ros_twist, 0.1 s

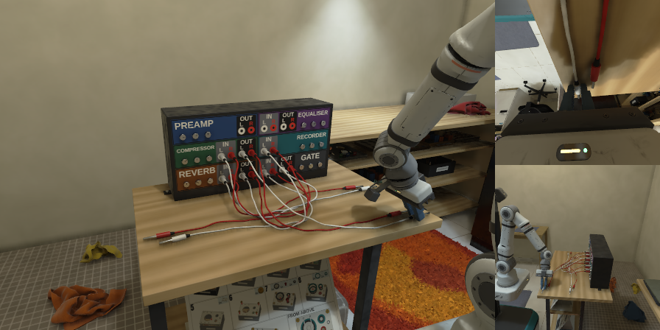R 412 -133 16, 5 -53 -85, 100 8 1, 13. Base. Camera -156 487 422, 90 -27 -35, -29 -96 -1

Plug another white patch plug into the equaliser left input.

twist: {linear: {x: 0.000, y: 0.000, z: 0.000}, angular: {x: 0.00, y: 0.00, z: 0.00}}
gripper: {position: 0.000}
cmd_vel: {linear: {x: 0.000, y: 0.000}, angular: {z: 0.00}}
